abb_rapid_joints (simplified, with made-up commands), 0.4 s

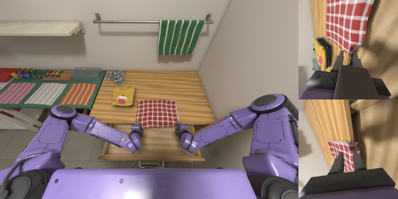R joints 92 41 26 129 -161 -86 70, 399 -209 845, 74 0 -68, -68 0 -74, 30. L joints 70 30 54 121 -146 -102 61, 398 82 843, 73 0 -68, -68 0 -73, 29. Torso joints 841. Base. Head 0 54. Camera 123 0 1547, 58 0 -81, 0 -100 0
T_ROB_R: MoveAbsJ [91.9,40.5,26.4,129.0,-161.3,-85.8,70.3], v10, fine, tool0;
T_ROB_R: g_MoveTo 29.6;
T_ROB_L: MoveAbsJ [69.6,29.6,54.4,120.7,-146.1,-101.6,61.4], v10, fine, tool0;
T_ROB_L: g_MoveTo 29.3;
Set_torso [841.3];
Set_base [0.0,0.0,0.0];
Set_head [0.0,54.5];

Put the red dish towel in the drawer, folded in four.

T_ROB_R: MoveAbsJ [94.1,42.9,25.1,134.5,-159.9,-88.1,69.4], v80, fine, tool0;
T_ROB_R: g_MoveTo 32.6;
T_ROB_L: MoveAbsJ [68.9,31.5,56.1,125.8,-142.9,-105.8,61.6], v80, fine, tool0;
T_ROB_L: g_MoveTo 33.3;
Set_head [0.2,54.4];
